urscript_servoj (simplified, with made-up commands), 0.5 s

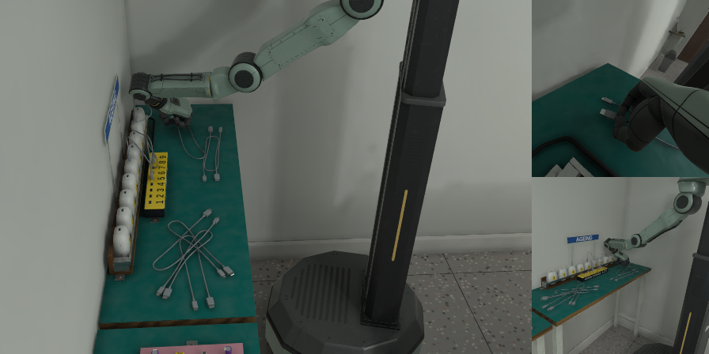R joints 0 44 38 -34 -108 157, 662 -141 18, 17 -32 -93, -88 -47 0, 0, tips 23 46 129, 26 63 131, 8 53 84, -13 49 75. Torso joints 656. Base. Camera 91 1732 1114, 11 -82 -56, -99 -16 4
servoj([-0.0084, 0.7713, 0.6716, -0.5899, -1.8801, 2.7333])
rq_move(255)
set_thumb([0.023, 0.046, 0.129])
set_index([0.026, 0.063, 0.131])
set_middle([0.008, 0.053, 0.084])
set_ring([-0.013, 0.049, 0.075])
set_torso([0.656])
set_base([0.000, 0.000, 0.0000])

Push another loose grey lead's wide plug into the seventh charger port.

servoj([-0.0131, 0.7538, 0.7288, -0.5965, -1.9175, 2.7137])
set_thumb([0.023, 0.055, 0.125])
set_index([0.027, 0.055, 0.126])
set_middle([0.008, 0.053, 0.078])
set_ring([-0.013, 0.050, 0.070])
set_base([0.000, 0.000, 0.0001])
